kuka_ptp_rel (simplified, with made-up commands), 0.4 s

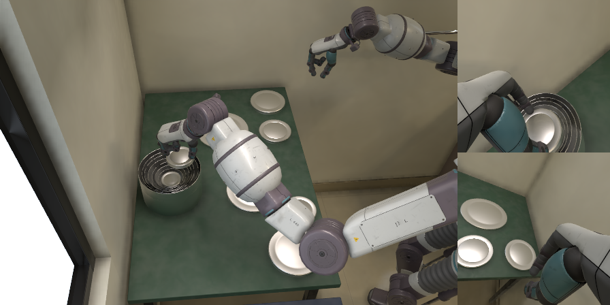R joints 31 52 -11 126 40 -86 34, 602 -333 212, 0 0 -100, 100 0 0, 4, tips 21 41 153, 24 75 155, 8 54 93. L joints 61 26 -25 85 25 -82 37, 876 250 201, 2 -14 -99, -97 -25 1, 38, tips 22 -18 154, 21 -98 155, 9 -56 79. Torso joints 526. Base. Camera 358 992 1141, 29 -62 -72, -90 -43 0

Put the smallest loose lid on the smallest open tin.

R: PTP_REL {A1 -0.05, A2 0.02, A3 0.03, A4 0.04, A5 0.00, A6 0.01, A7 0.02}
R: GRIP(4.2)
L: PTP_REL {A1 1.00, A2 -1.44, A3 -0.38, A4 -6.23, A5 -2.48, A6 3.35, A7 0.84}
L: GRIP(23.1)
